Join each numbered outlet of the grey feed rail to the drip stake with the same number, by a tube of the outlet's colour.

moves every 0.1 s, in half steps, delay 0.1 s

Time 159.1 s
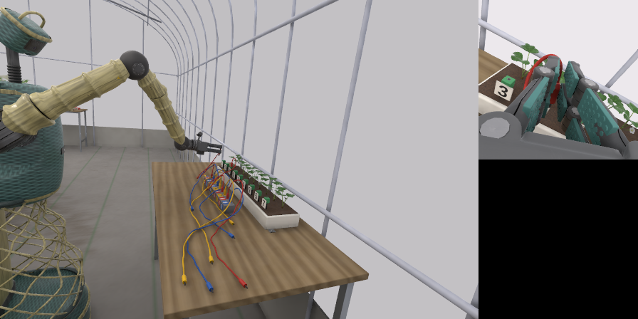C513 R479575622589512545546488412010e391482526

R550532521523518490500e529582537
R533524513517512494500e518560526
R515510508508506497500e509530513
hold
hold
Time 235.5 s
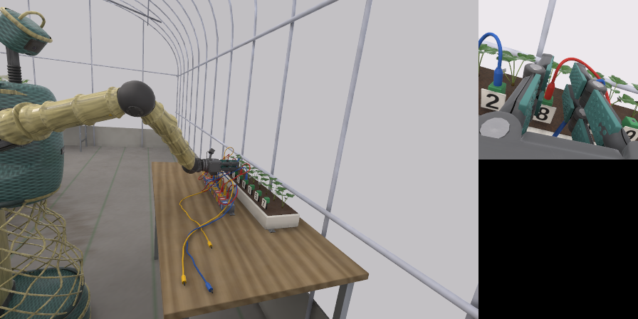C513 R498580565593504538538495408028e413499452

R418446460473488513500e441396444
R414458451473488511500e437406442
R417472440473488513504e434414437
R427480427470486515500e428416433
R442488414470486515503e424424430
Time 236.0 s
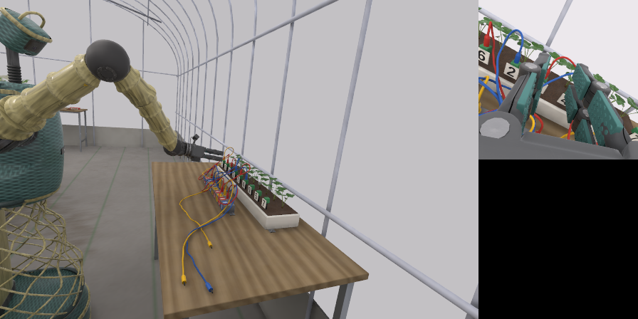C513 R476568551586524544549477416032e397475436

R461496404472486515500e422434432
R480504396472486515500e424444436
R494510393472488515500
R501514392474488516504
R505514392474488516500
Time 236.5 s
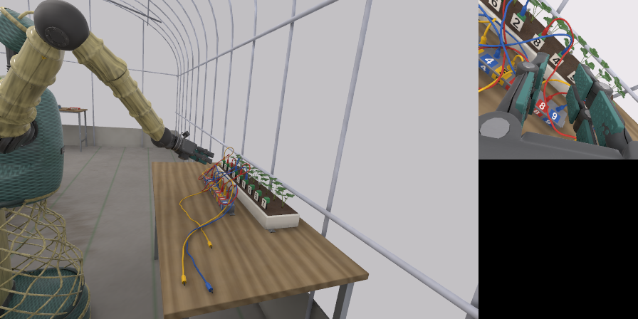C513 R469569525576546546563465431038e378462419

R505514390476488516500
R505512390476488518500
R505512390476486518504
R505512392476486516500
R505514392476486516500
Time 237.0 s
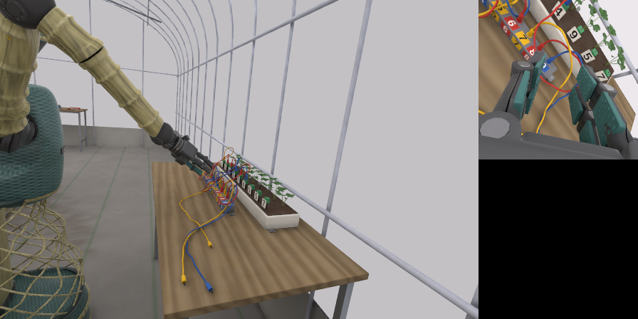C513 R470572496562565543576462447043e365453414

R505514390476486516500
R505512390476486516504
R505512390476484516500e489486513
R505512390476484518500e495494508
R505514390478484518500e502498504
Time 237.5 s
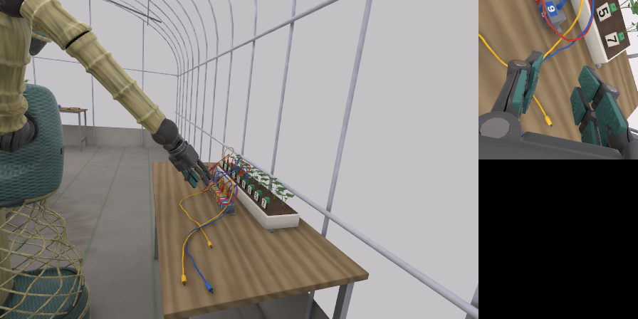C513 R471576467547581537587464467047e360449414

R505514390478484516504e506502503
R503514390478482516500
R503514390478482516500
R505512390478482516500
R505518392478482516504
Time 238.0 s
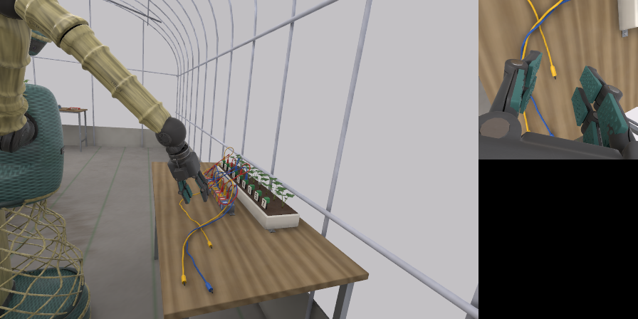C513 R472580438529592527596473487051e363452413

R502524394478480516500e531526495
R502538398478478518500e539534494
R501554404478478518500e548540501
R500572418476478518505e555544509
R496584433476476516500e563548516
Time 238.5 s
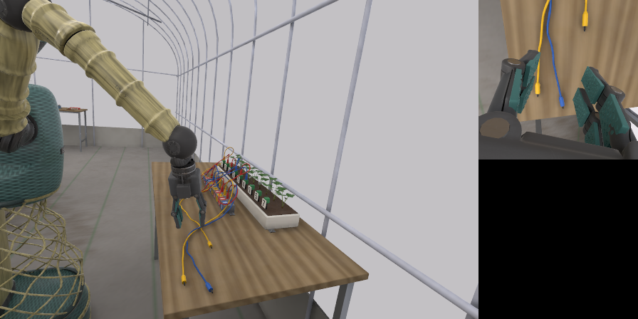C513 R473590411510599513599488510058e373461412

R495580451481480514500e558544520
R497562470485486511500e545536516
R498538484489490505500e527522513
Re511508507
R498500500
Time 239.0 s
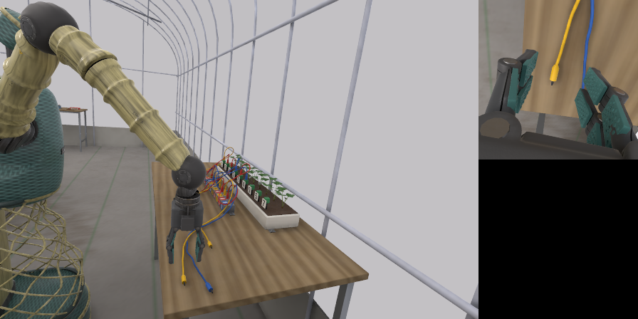C513 R472607401500600501597500525060e383469415

hold
hold
R498522504500498500460
R497546506500494500500
R497562506500492500500
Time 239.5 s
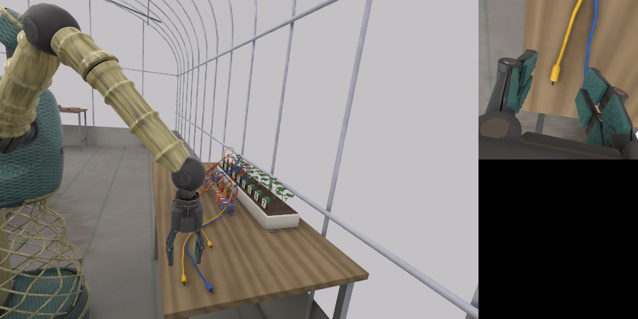C513 R472610401500600500596500527055e385472415

R500562504500494500500
R498544504
R498522502
R498506502
hold
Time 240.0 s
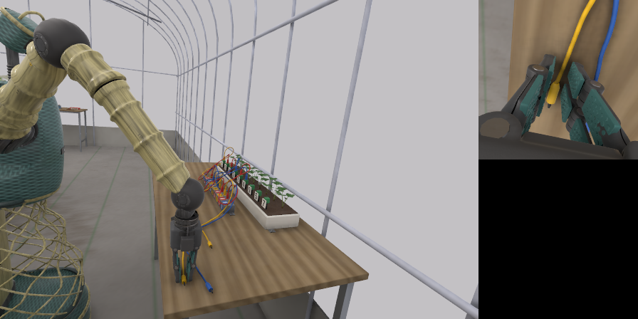C513 R472621402500600500595500530019e389477414

R498506500500500500500
R498506500500500500480
hold
hold
hold
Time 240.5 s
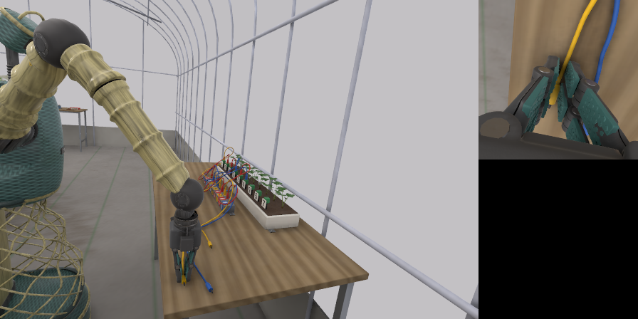C513 R472621402500600500595500530010e389477414

hold
hold
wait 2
R502486504502504498500
R503464508503508494500
R505438515505518488500e464458495
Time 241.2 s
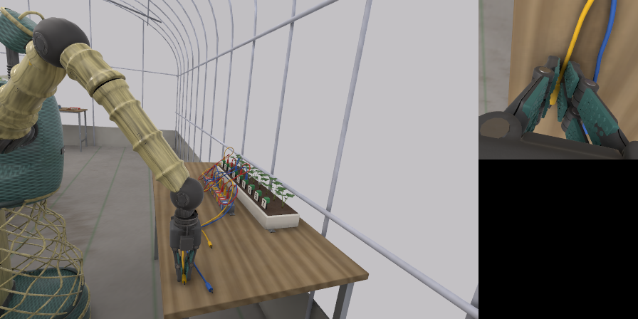C513 R473618402502600501596498527010e387475415

R506424523508528485500
R507418527510532481500
R509420527510530479500
R509426527512528479500
R512432525512528477500
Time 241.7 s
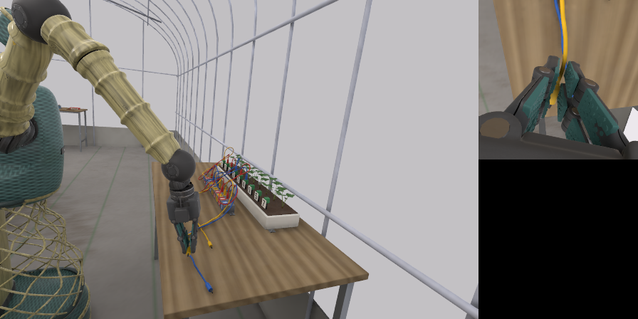C513 R475598409520598507598480500010e375461415

R515440530512528477500
R518444538512528475500
R524448547512526475500
R527452553515524473500
R534460560517522473500
